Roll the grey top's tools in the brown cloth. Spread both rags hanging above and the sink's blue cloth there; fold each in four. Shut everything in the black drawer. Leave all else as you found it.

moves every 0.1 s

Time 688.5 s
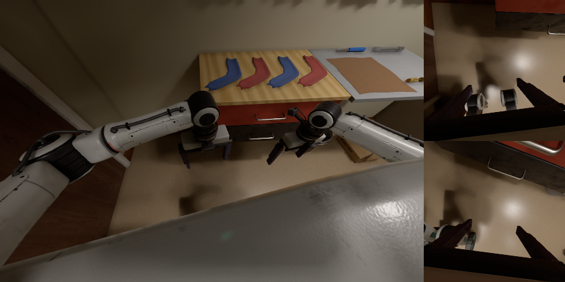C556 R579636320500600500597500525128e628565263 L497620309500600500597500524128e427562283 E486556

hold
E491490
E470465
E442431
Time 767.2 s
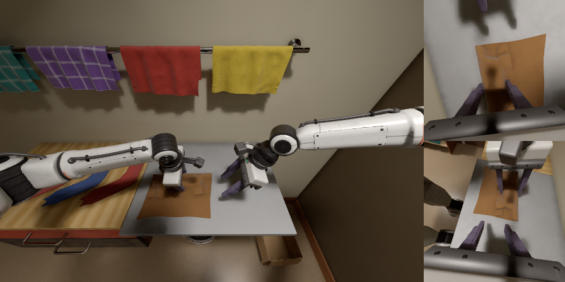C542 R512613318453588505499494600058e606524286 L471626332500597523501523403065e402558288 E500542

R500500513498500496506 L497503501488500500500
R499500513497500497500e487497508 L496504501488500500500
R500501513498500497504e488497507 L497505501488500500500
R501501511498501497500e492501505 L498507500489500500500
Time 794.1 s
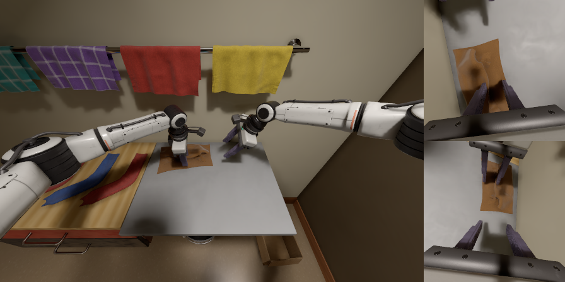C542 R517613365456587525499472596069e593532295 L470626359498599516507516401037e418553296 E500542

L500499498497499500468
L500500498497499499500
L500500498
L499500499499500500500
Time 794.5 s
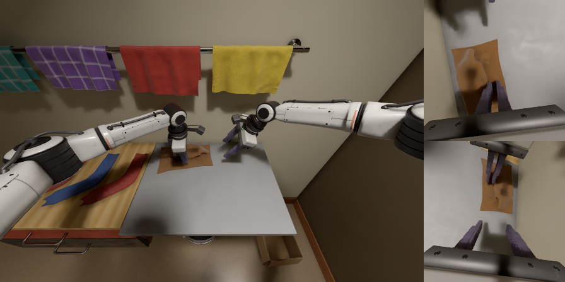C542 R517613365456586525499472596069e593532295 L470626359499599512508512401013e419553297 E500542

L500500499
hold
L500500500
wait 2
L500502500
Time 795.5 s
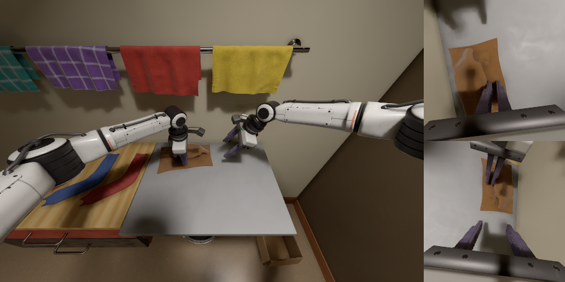C542 R517613365456587525499472596069e593532295 L470629359499599512508512401013e419554297 E500542

L501507501500499500500
L501506501
L500505500
hold
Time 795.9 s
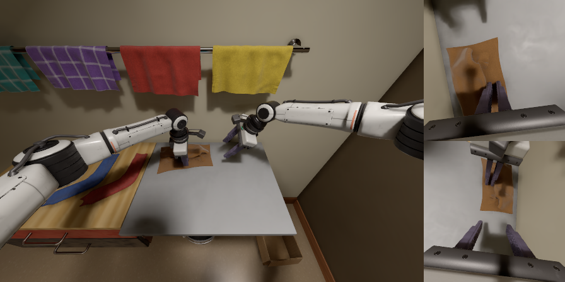C542 R517613365456587525499472596069e593532295 L470631359499599512508512401013e420555297 E500542

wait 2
L500501500
L500502501
L500504501
hold
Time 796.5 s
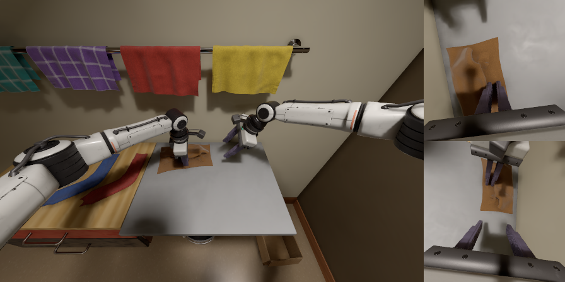C542 R517613365456586525499472596069e593532295 L470631359499599512508512401013e420556297 E500542

L500504500500500500505
hold
hold
L499504499
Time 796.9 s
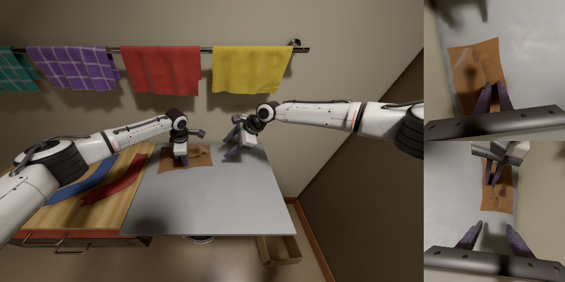C542 R517613365456586525499472596069e593532295 L470631360499599512508512401018e420556297 E500542

L499504498500500500505
hold
hold
hold
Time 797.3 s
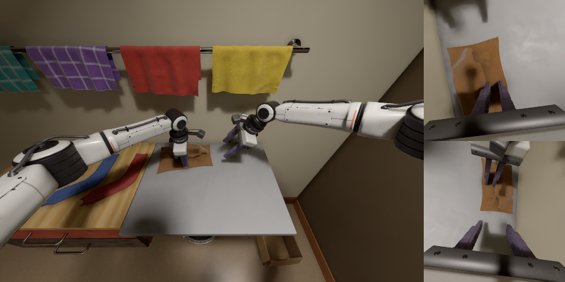C542 R517613365456586525499472596069e593532295 L470631359499599512508512401023e420556297 E500542

L500504498500500500506
hold
hold
hold
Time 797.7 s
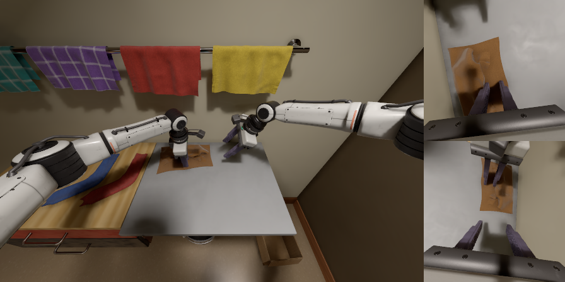C542 R517613365456586525499472596069e593532295 L470631359499599513508513401028e420556297 E500542

L500505498499500500506
hold
hold
hold
L500505498500500501506
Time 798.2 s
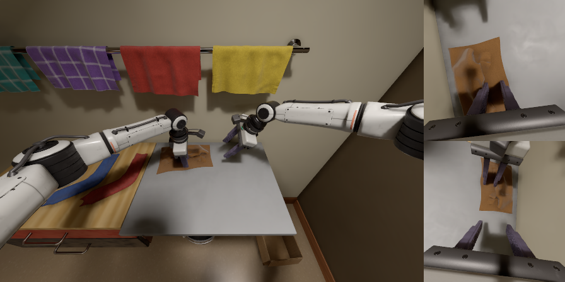C542 R517613365456586525499472596069e593532295 L470631359499599512508512401034e420556297 E500542

hold
hold
hold
L500506498499500500505
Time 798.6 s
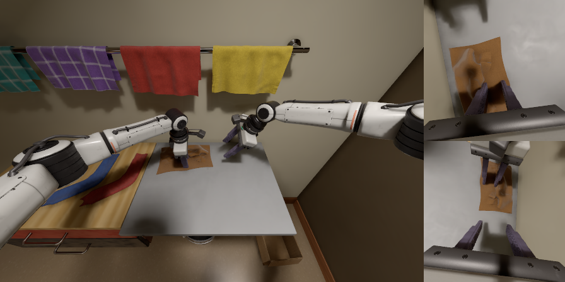C542 R517613365456586525499472596069e593532295 L470631360499599512508512401044e420556297 E500542

hold
L499505498500500500506
hold
L499506498
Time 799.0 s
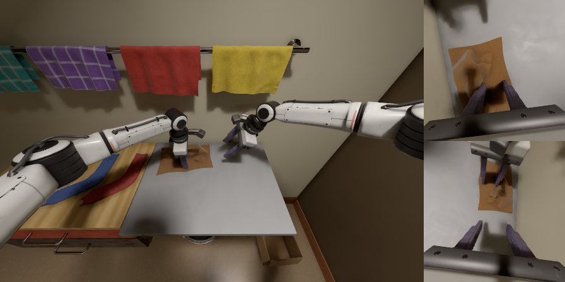C542 R517613365456586525499472596069e593532295 L470631359499599512509512401049e420556297 E500542

hold
L499506498499500500506
hold
hold
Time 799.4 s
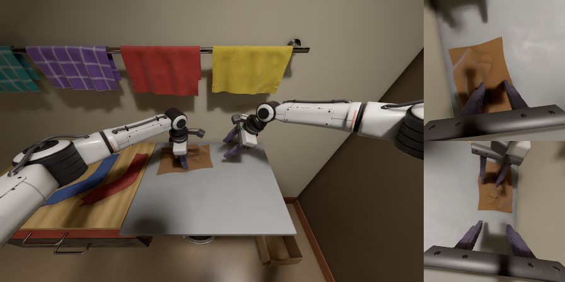C542 R517613365456586525499472596069e593532295 L470631359500599511509511401055e420556297 E500542

hold
L500506498500500501506
hold
hold
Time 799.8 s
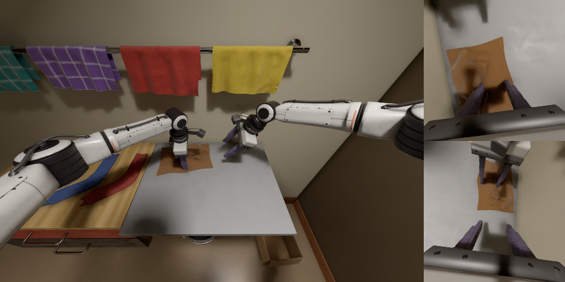C542 R517613365456586525499472596069e593532295 L470631359499599511509511401060e420555297 E500542

L499506498
L499505498
hold
hold
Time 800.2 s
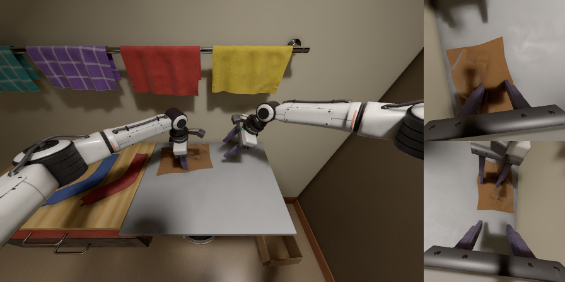C542 R517613365456586525499472596069e593532295 L470631359499599511509511401060e420555297 E500542

L500506498
hold
hold
hold
L500505497
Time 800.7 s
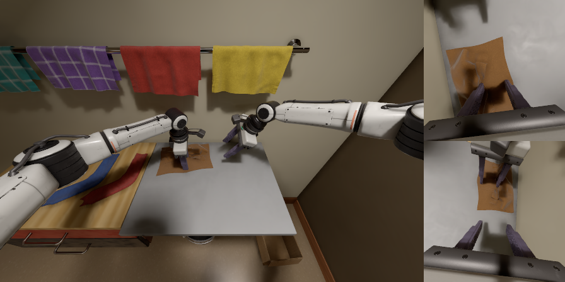C542 R517613365456586525499472596069e593532295 L470631359499599511509511401060e420556297 E500542

L500505495
L499506494
L499506491
L500506489
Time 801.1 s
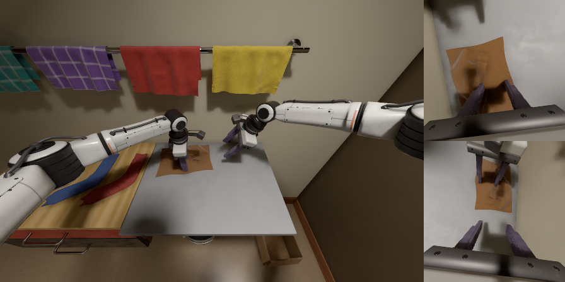C542 R517613365456586525499472596069e593532295 L470631357499599512509512401060e419556296 E500542

L500506487
L499506486
L499506486
L499507487
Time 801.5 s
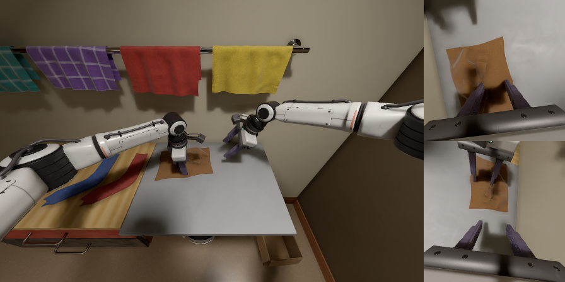C542 R517613365456586525499472596069e593532295 L471631352499599512509512401060e415556295 E500542

L499506486
L500506485
L499506486
L499507487
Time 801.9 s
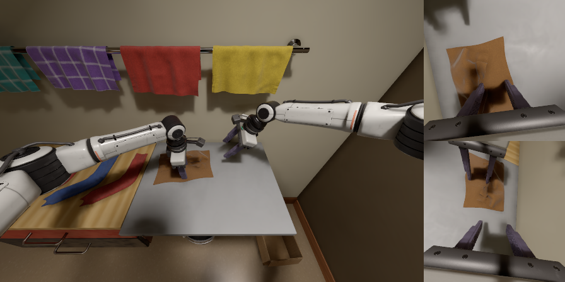C542 R517613365456586525499472596069e593532295 L471631347499599512509512401060e412557293 E500542

L500507488
L499506489
L499507491
L499507494
